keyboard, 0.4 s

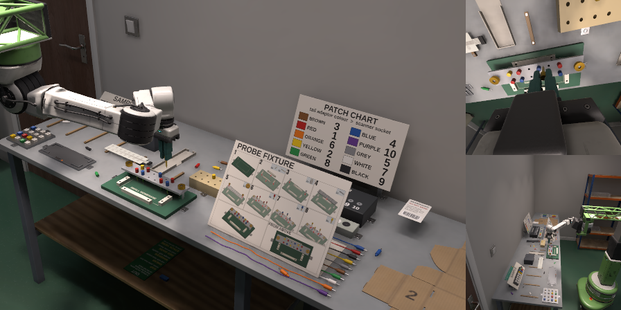R -216 937 1662, 1 100 0, 81 -1 -58, 11. Base. Camera 1079, 1 49 87, 100 -3 0

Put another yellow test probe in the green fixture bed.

> a54 f13 s10 x11
